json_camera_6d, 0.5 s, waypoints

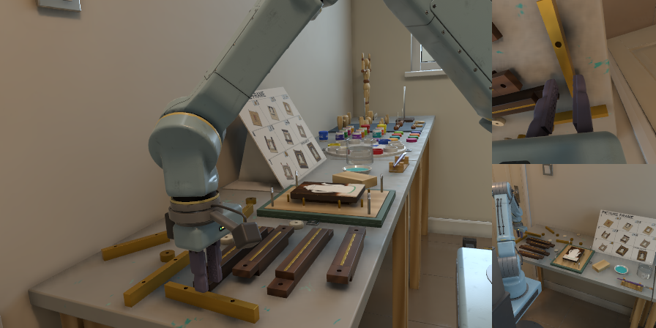R -57 156 550, 8 98 20, -53 21 -82, 20. Base. Camera 304, -7 -98 -20
{"arm": {"position": [-0.057, 0.156, 0.550], "rotation": [0.844, 0.045, -0.535, -0.532, 0.212, -0.820], "gripper": 0.020}, "base": [0.000, 0.000, 0.000]}

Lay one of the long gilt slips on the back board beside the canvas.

{"arm": {"position": [-0.056, 0.173, 0.556], "rotation": [0.843, 0.047, -0.535, -0.532, 0.210, -0.820], "gripper": 0.020}, "base": [0.000, 0.000, 0.000]}
